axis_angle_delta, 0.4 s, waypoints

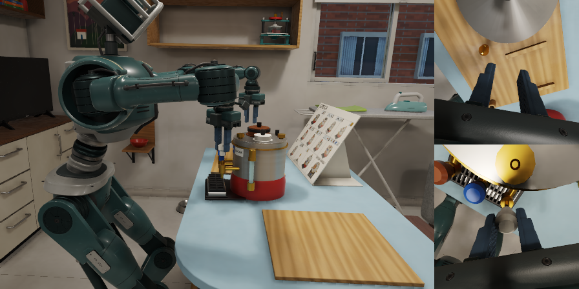R 376 -25 171, 0 0 -100, 70 -72 0, 26. L 522 400 191, 0 0 -100, 78 -62 0, 31. Base. Camera 325 -1038 428, 3 97 -24, 100 -3 2

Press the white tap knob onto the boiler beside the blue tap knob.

right position: 0.1 0.0 -0.2; rotation: -0.36 -0.46 0.81 0.4; gripper: 1.7
left position: 0.0 0.0 0.0
base: 0.0 0.0 0.0
